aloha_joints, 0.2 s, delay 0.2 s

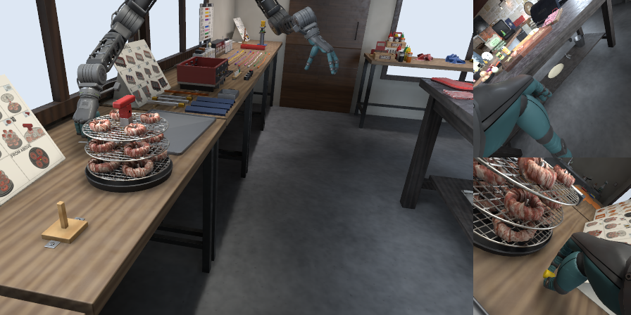R joints -34 20 54 70 46 -33 -7, 86 -757 913, 0 0 -100, 52 -85 0, 3, tips 15 34 124, 16 59 125, 6 44 68, -10 40 59. L joints 33 18 -53 94 8 -78 53, 562 44 1103, 0 0 -100, -100 0 0, 96, tips 15 12 123, 21 -106 124, 4 -106 125, -13 -107 122. Torso joints 638. Base. Camera 1032 -1449 1368, -45 79 -42, 86 52 5
[0.583, 0.316, -0.924, 1.645, 0.141, -1.356, 0.924, 1.00, 0.015, 0.012, 0.123, 0.021, -0.106, 0.124, 0.004, -0.106, 0.125, -0.013, -0.107, 0.122, -0.593, 0.348, 0.940, 1.230, 0.800, -0.567, -0.118, 0.03, 0.015, 0.034, 0.124, 0.016, 0.059, 0.125, 0.006, 0.044, 0.068, -0.010, 0.040, 0.059, 0.638, 0.000, 0.000, 0.000]

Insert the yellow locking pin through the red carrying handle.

[0.583, 0.316, -0.924, 1.646, 0.140, -1.356, 0.925, 1.00, 0.015, 0.012, 0.123, 0.021, -0.106, 0.124, 0.004, -0.106, 0.125, -0.013, -0.107, 0.122, -0.716, 0.154, 0.879, 1.540, 0.749, -0.576, -0.126, 0.00, 0.017, 0.052, 0.119, 0.019, 0.042, 0.119, 0.006, 0.044, 0.064, -0.010, 0.041, 0.056, 0.638, 0.000, 0.000, 0.000]
